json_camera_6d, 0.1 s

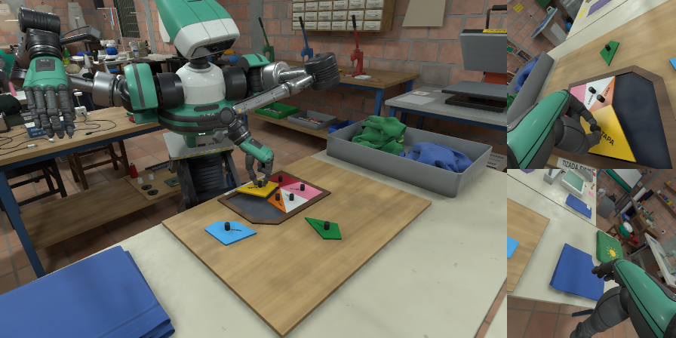R -400 -101 675, 3 90 44, 38 40 -83, 96, tips 15 -12 123, 21 106 124, 4 106 125, -13 107 122, -28 104 102. L 21 39 949, 4 90 44, -95 -11 30, 3, tips 15 -34 124, 16 -58 125, 6 -45 63, -10 -43 55, -22 -42 51. Camera 511, -3 -90 -44
{"right": {"position": [-0.400, -0.101, 0.675], "rotation": [0.923, -0.198, 0.330, 0.384, 0.399, -0.833], "gripper": 0.096, "thumb": [0.015, -0.012, 0.123], "index": [0.021, 0.106, 0.124], "middle": [0.004, 0.106, 0.125], "ring": [-0.013, 0.107, 0.122], "little": [-0.028, 0.104, 0.102]}, "left": {"position": [0.021, 0.039, 0.949], "rotation": [-0.318, 0.430, -0.845, -0.947, -0.111, 0.300], "gripper": 0.003, "thumb": [0.015, -0.034, 0.124], "index": [0.016, -0.058, 0.125], "middle": [0.006, -0.045, 0.063], "ring": [-0.010, -0.043, 0.055], "little": [-0.022, -0.042, 0.051]}}

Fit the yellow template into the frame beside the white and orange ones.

{"right": {"position": [-0.400, -0.101, 0.675], "rotation": [0.923, -0.199, 0.331, 0.384, 0.399, -0.832], "gripper": 0.096, "thumb": [0.015, -0.012, 0.123], "index": [0.021, 0.106, 0.124], "middle": [0.004, 0.106, 0.125], "ring": [-0.013, 0.107, 0.122], "little": [-0.028, 0.104, 0.102]}, "left": {"position": [0.020, 0.049, 0.953], "rotation": [-0.324, 0.424, -0.846, -0.946, -0.112, 0.305], "gripper": 0.000, "thumb": [0.016, -0.042, 0.122], "index": [0.017, -0.050, 0.122], "middle": [0.006, -0.045, 0.063], "ring": [-0.010, -0.044, 0.055], "little": [-0.021, -0.042, 0.051]}}
